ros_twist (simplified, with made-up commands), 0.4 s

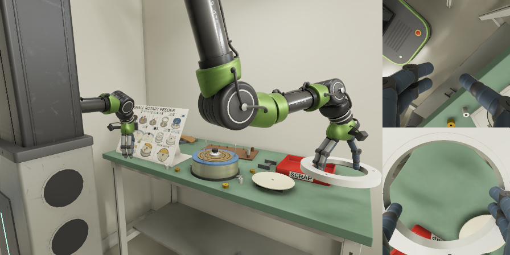R 528 -472 144, -2 1 -100, -71 70 2, 115, tips 0 -69 147, 12 64 149, -12 64 149. L 330 274 103, 0 0 -100, 81 59 0, 34, tips 0 26 145, 12 -25 147, -12 -25 147. Base. Camera -277 -501 409, 79 58 -20, 59 -81 -1

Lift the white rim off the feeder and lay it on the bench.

right_twist: {linear: {x: 0.000, y: -0.009, z: -0.158}, angular: {x: 0.00, y: 0.00, z: 0.00}}
right_gripper: {position: 0.126}
right_thumb: {thumb_x: 0.000, thumb_y: 0.000, thumb_z: 0.000}
right_index: {index_x: 0.000, index_y: 0.000, index_z: 0.000}
right_middle: {middle_x: 0.000, middle_y: 0.000, middle_z: 0.000}
left_twist: {linear: {x: 0.000, y: 0.000, z: 0.000}, angular: {x: 0.00, y: 0.00, z: 0.00}}
left_gripper: {position: 0.034}
left_thumb: {thumb_x: 0.000, thumb_y: 0.000, thumb_z: 0.000}
left_index: {index_x: 0.000, index_y: 0.000, index_z: 0.000}
left_middle: {middle_x: 0.000, middle_y: 0.000, middle_z: 0.000}
cmd_vel: {linear: {x: 0.000, y: 0.000}, angular: {z: 0.000}}
